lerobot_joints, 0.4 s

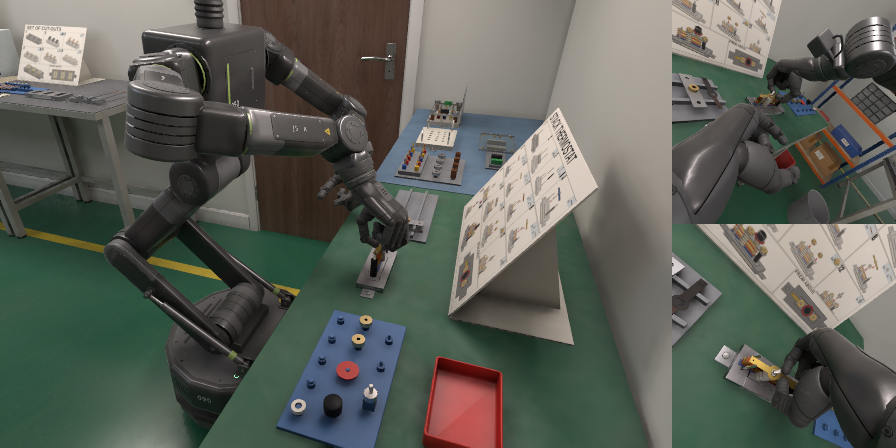R joints 99 55 -109 109 52 -70 66, 511 -290 43, -9 -19 -98, 99 -9 -7, 0, tips 18 35 106, 19 54 107, 6 44 68, -10 41 61, -21 40 55. L joints 53 27 -81 104 75 -9 60, 368 -153 69, -42 -88 -21, -90 43 0, 19, tips 15 -23 125, 15 -71 125, 6 -44 74, -10 -40 66, -21 -39 60. Torso joints 253. Base. Camera 628 -962 491, -25 83 -50, 95 30 1
{"right_j1.pos": 99.5, "right_j2.pos": 55.4, "right_j3.pos": -108.8, "right_j4.pos": 109.5, "right_j5.pos": 52.1, "right_j6.pos": -69.6, "right_j7.pos": 66.2, "right_grip.pos": 0, "right_thumb_x.pos": 17.9, "right_thumb_y.pos": 35.2, "right_thumb_z.pos": 106.3, "right_index_x.pos": 19.3, "right_index_y.pos": 54.4, "right_index_z.pos": 107.3, "right_middle_x.pos": 6.4, "right_middle_y.pos": 43.5, "right_middle_z.pos": 68.4, "right_ring_x.pos": -9.6, "right_ring_y.pos": 40.8, "right_ring_z.pos": 60.9, "right_little_x.pos": -21.4, "right_little_y.pos": 40.3, "right_little_z.pos": 55.1, "left_j1.pos": 53.4, "left_j2.pos": 27.1, "left_j3.pos": -80.9, "left_j4.pos": 104.3, "left_j5.pos": 75.0, "left_j6.pos": -8.8, "left_j7.pos": 60.1, "left_grip.pos": 20, "left_thumb_x.pos": 14.7, "left_thumb_y.pos": -22.9, "left_thumb_z.pos": 124.7, "left_index_x.pos": 15.1, "left_index_y.pos": -70.8, "left_index_z.pos": 125.3, "left_middle_x.pos": 6.5, "left_middle_y.pos": -43.8, "left_middle_z.pos": 74.4, "left_ring_x.pos": -9.7, "left_ring_y.pos": -40.2, "left_ring_z.pos": 66.3, "left_little_x.pos": -21.5, "left_little_y.pos": -39.2, "left_little_z.pos": 60.1, "t1.pos": 253.4, "forward.pos": 0.0, "left.pos": 0.0, "turn_left.pos": 0.0}

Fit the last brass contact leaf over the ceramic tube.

{"right_j1.pos": 99.1, "right_j2.pos": 56.6, "right_j3.pos": -108.6, "right_j4.pos": 109.5, "right_j5.pos": 52.6, "right_j6.pos": -67.3, "right_j7.pos": 66.2, "right_grip.pos": 0, "right_thumb_x.pos": 17.4, "right_thumb_y.pos": 36.6, "right_thumb_z.pos": 105.5, "right_index_x.pos": 19.3, "right_index_y.pos": 53.4, "right_index_z.pos": 106.3, "right_middle_x.pos": 6.4, "right_middle_y.pos": 43.5, "right_middle_z.pos": 68.3, "right_ring_x.pos": -9.7, "right_ring_y.pos": 41.0, "right_ring_z.pos": 60.8, "right_little_x.pos": -21.1, "right_little_y.pos": 40.3, "right_little_z.pos": 55.0, "left_j1.pos": 53.3, "left_j2.pos": 27.1, "left_j3.pos": -80.6, "left_j4.pos": 104.4, "left_j5.pos": 74.7, "left_j6.pos": -9.1, "left_j7.pos": 60.3, "left_grip.pos": 21, "left_thumb_x.pos": 14.5, "left_thumb_y.pos": -22.9, "left_thumb_z.pos": 124.7, "left_index_x.pos": 14.4, "left_index_y.pos": -70.9, "left_index_z.pos": 125.4, "left_middle_x.pos": 6.4, "left_middle_y.pos": -43.8, "left_middle_z.pos": 75.1, "left_ring_x.pos": -9.7, "left_ring_y.pos": -40.9, "left_ring_z.pos": 65.9, "left_little_x.pos": -21.3, "left_little_y.pos": -39.2, "left_little_z.pos": 60.4, "t1.pos": 252.8, "forward.pos": -0.1, "left.pos": 0.1, "turn_left.pos": 0.0}
